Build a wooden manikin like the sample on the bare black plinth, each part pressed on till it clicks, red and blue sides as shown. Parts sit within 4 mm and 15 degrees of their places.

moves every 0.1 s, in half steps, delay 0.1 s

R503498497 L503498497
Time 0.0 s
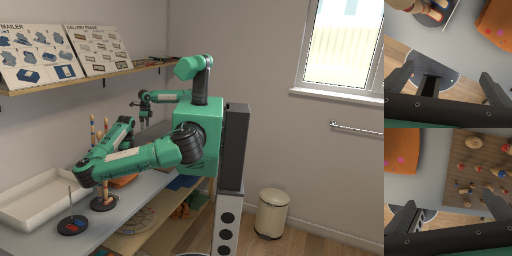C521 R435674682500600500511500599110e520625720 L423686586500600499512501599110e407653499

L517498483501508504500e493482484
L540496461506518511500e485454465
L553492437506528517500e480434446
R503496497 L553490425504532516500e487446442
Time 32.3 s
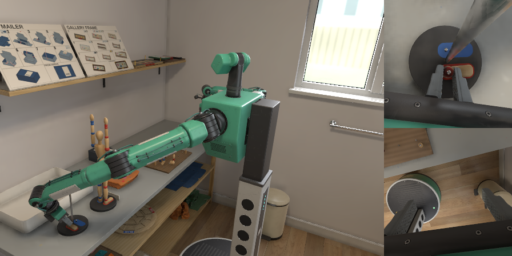C521 R534674744500600500550500587110e626625746 L370732523532587538576501435016e436644501

L501496499
L501494499
hold
L501492499
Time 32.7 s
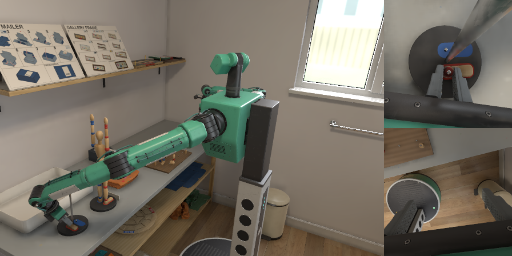C521 R534674744501600500550500587110e626625746 L370732523532587537575500434016e436643500

hold
hold
L503496500
L503498500500500500511
hold
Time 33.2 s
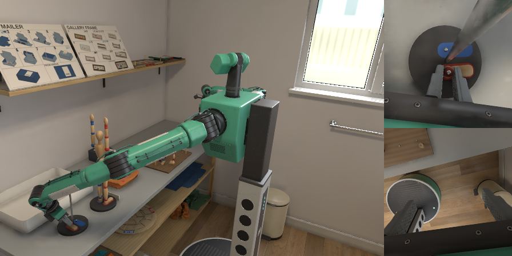C521 R534674744501600500550500587110e627624746 L370732523532587537575500434016e436643500

hold
hold
L501496499
L494476491
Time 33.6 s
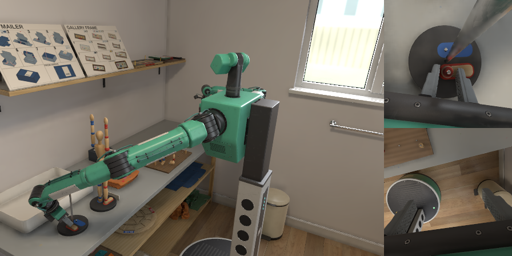C521 R534674744501600500550500587110e627624746 L370732523532587537575500434027e436643500

L489454480
L496436462504498496500
L514432449509496492500
L547452439514494489500
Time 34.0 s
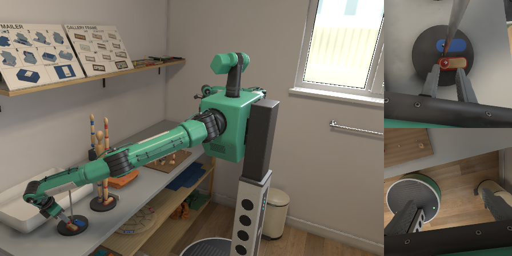C521 R534674744501600500550500587110e627624746 L369723517533586539576500435027e436640498

L578480439517494486506e543482432
L601500451517494486500e555478422
L609508468514492489500e564472420
L615510488510492493500e568466421
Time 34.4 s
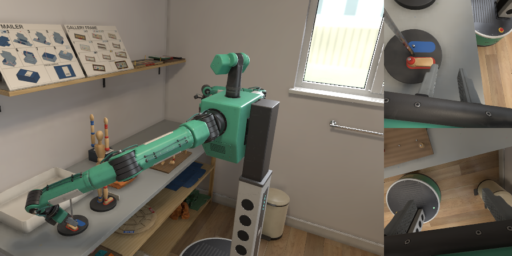C521 R534674744501600500550500587110e627625746 L385719506539578550579500438033e445635484

L613506506506492497500
L610504523500494500500
L607502534494494503500
L602498546493494504500
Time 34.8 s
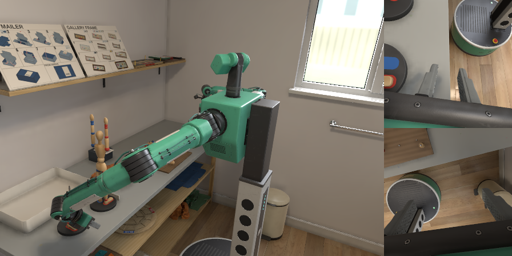C521 R534674744501600500550500587110e626625746 L405721507538576553582500442033e460626468

L599496554491494506500
L596494563490494507500
L589492567490494507500
L583490572490494507500
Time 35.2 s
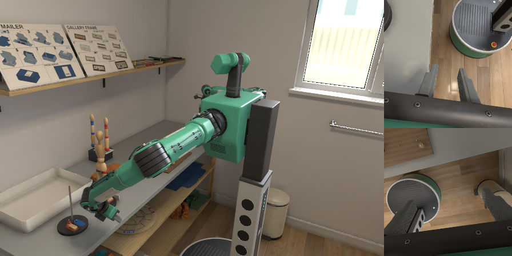C521 R534674744501600500550500587110e626625746 L426721518532581549584500446033e472617460

L580490575490494507500
L575490581490492507500
L570488585490492507500e501504499
L566488589491494506500
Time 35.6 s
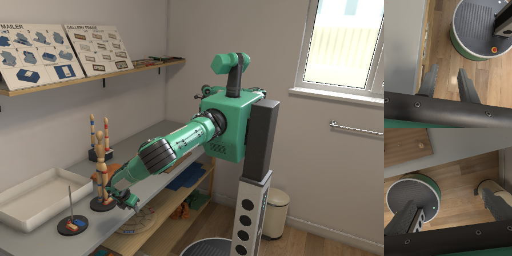C521 R534674744501600500550500587110e626625746 L444719536525587543587500451033e476612458

L561486592491494506500
L558488595493492504500
L552488598493492504500
L545486602493492504500
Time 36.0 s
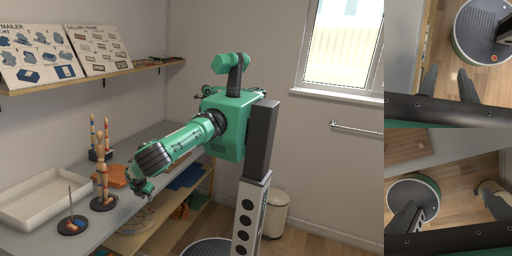C521 R534674744501600500550500587110e626625746 L457717556519590539589500455033e472616460

L539486602494492503500
L534488605496492501500
L528488608497492500500
L524488609499492501500
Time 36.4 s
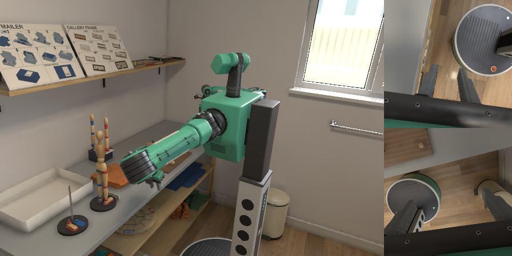C521 R534674744501600500550500587110e626625746 L464715575516592535591500459033e458629470

L519488610500492500500e425568597
L515488609500492500500
L510488609501492499500
L508490610503492500500
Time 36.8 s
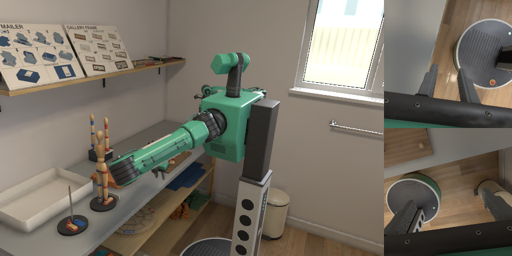C521 R534674744501600500550500587110e626625746 L467713598513593535594500465033e443644490

L504490612503492500500
L501492612504492499500
L498492612506494497500e471532610
L497492610507494499500e477524607
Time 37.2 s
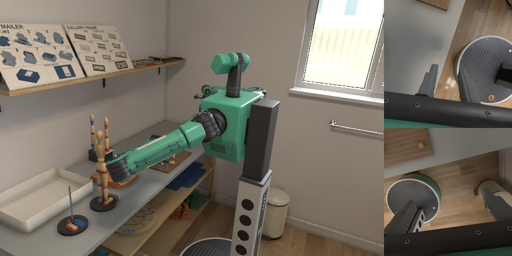C521 R534674745501600500550500587110e626625746 L468711625512592538596499471033e434655514

L494494610506492500500
L493496609506492500500
L491498610507492499500
L490502609508492500500
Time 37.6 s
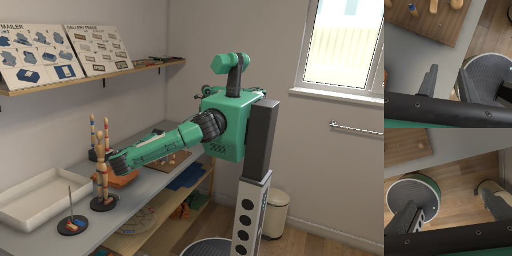C521 R534674745501600500550500587110e627625746 L466710650511590542597500476033e430660537

L487504609508492500500
L487510603508494500500
L488518596507494499500
L493526575507496499500e517514562
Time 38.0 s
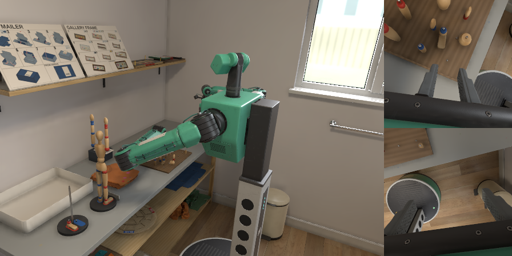C521 R534674745501600500550500587110e627625746 L464712673509588547598500480033e432665556

L494528551
L496520524503498500500
hold
hold
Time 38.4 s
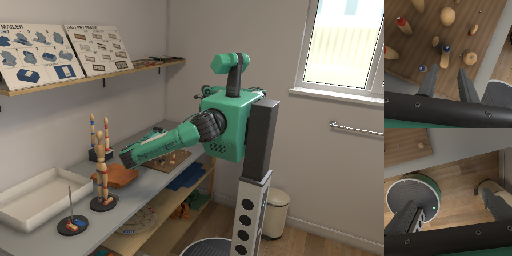C521 R534674745501600500550500587110e627625746 L463717683509587549598499482033e435667566

L500498497501500501500
hold
hold
hold
hold
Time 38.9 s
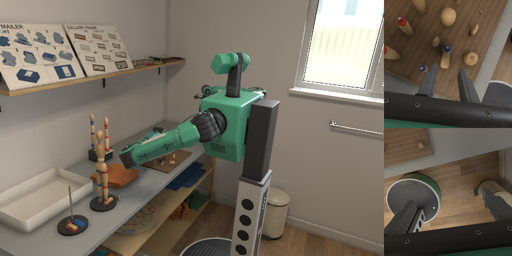C521 R534674745501600500550500587110e627625746 L462717683509587549598500482033e435667566

L500498494
hold
L500498494
hold
hold
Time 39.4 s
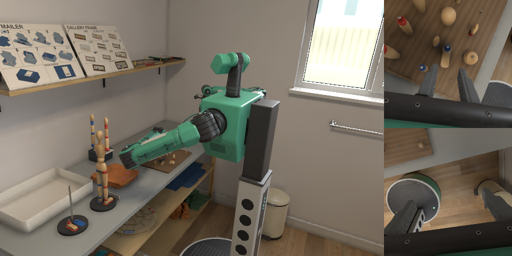C521 R534674745501600500550500587110e627625746 L462717682509587549598500482033e435667565

hold
L499530510
L499562521
L503572528
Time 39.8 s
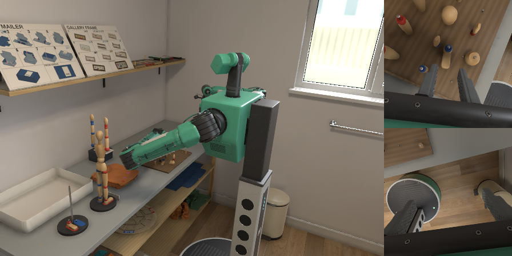C521 R534674744501600500550500587110e627625746 L462722684509587549598500482033e435668566

L503560528
L506548523
L506538517
L504526513
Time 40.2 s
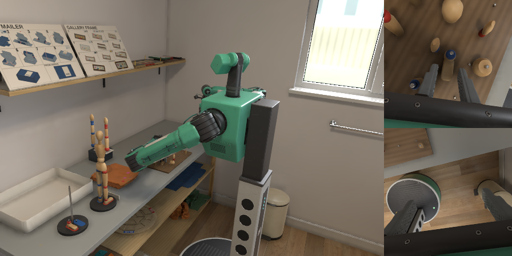C521 R534674745501600500550500587110e627625746 L463734690509587549598500482033e441674572

L501520510
hold
hold
L500498497
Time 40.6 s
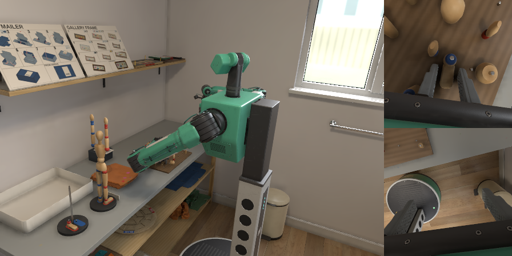C521 R534674745501600500550500587110e627625746 L463738692509587549598500482033e443676574

L500498497500500500467
hold
hold
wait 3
L501482499
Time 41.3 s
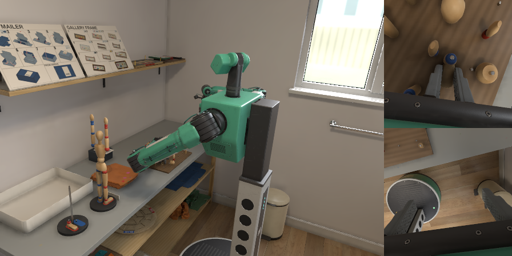C521 R534674745501600500550500587110e627625746 L463738692509587549598500482019e443676574

L500466494
L496456479499494501500e482480487
L496458456496488501500e477482472
L492466426494478500500e479490448
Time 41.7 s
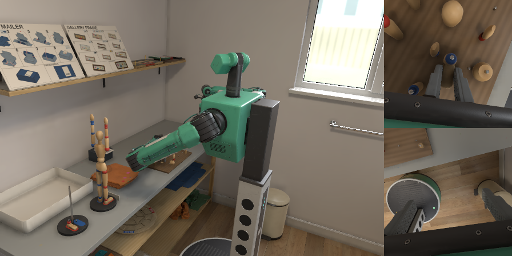C521 R534674745501600500550500587110e627625746 L462733690508587549599500484019e441674573

L488476405492470500500
L485488388490466499500
L485496383489464497500
L483502381489464497500
